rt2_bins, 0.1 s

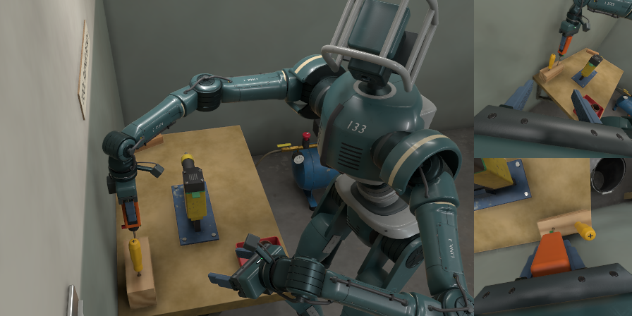R 628 -179 230, 0 0 -100, 23 97 0, 42. L 519 187 333, 35 -80 -49, -92 -40 1, 76. Base. Camera 808 826 1147, -35 -71 -61, -89 45 -1

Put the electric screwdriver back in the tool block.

0 128 128 123 128 128 128 181 128 128 128 128 128 128 80 128 128 128
